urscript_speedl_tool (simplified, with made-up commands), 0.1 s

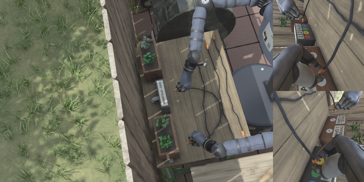R -20 1825 768, -64 77 -10, 16 1 -99, 0, tips 15 36 124, 16 57 126, 6 45 63, -11 43 56, -22 42 51. L 33 1823 448, -64 76 -10, 16 1 -99, 0, tips 13 -35 124, 16 -56 126, 6 -45 62, -11 -43 56, -22 -42 51. Base. Camera 1894, -14 91 39, 99 15 0

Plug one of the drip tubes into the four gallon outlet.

right: speedl(in_tool([-0.011, 0.002, 0.081, -0.09, 0.16, -0.07]), a=5)
right: rq_move(255)
right: set_thumb([0.000, 0.000, 0.000])
right: set_index([0.000, 0.000, 0.000])
right: set_middle([0.000, 0.000, 0.000])
right: set_ring([0.000, 0.000, 0.000])
right: set_little([0.000, 0.000, 0.000])
left: speedl(in_tool([-0.013, 0.009, 0.081, -0.11, 0.07, 0.00]), a=5)
left: rq_move(255)
left: set_thumb([0.000, 0.000, 0.000])
left: set_index([0.000, 0.000, 0.000])
left: set_middle([0.000, 0.000, 0.000])
left: set_ring([0.000, 0.000, 0.000])
left: set_little([0.000, 0.000, 0.000])
set_base([0.000, 0.000, 0.00])
